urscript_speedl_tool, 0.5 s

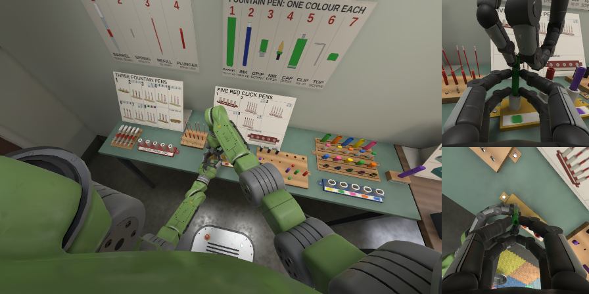R -15 733 425, 0 100 0, 88 0 48, 6, tips 18 -10 146, 18 11 146, -18 6 144, -18 -5 144. L -27 781 435, 36 2 93, 93 0 -36, 10, tips 18 13 146, 18 -12 146, -18 -13 146, -18 12 146. Base. Camera 835, 0 86 52, 100 0 0

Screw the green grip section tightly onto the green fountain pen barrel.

speedl(in_tool([0.019, -0.033, 0.000, 0.00, -0.01, 2.11]), a=5) # right
rq_move(255) # right
set_thumb([0.000, 0.002, -0.001]) # right
set_index([0.000, -0.002, 0.000]) # right
set_middle([0.000, -0.002, 0.000]) # right
set_ring([0.000, 0.000, 0.000]) # right
speedl(in_tool([0.000, 0.000, 0.000, 0.00, 0.00, 0.00]), a=5) # left
rq_move(255) # left
set_thumb([0.000, -0.003, -0.002]) # left
set_index([0.000, 0.006, -0.002]) # left
set_middle([0.000, 0.008, -0.004]) # left
set_ring([0.000, -0.006, -0.004]) # left
set_base([0.000, 0.000, 0.000])
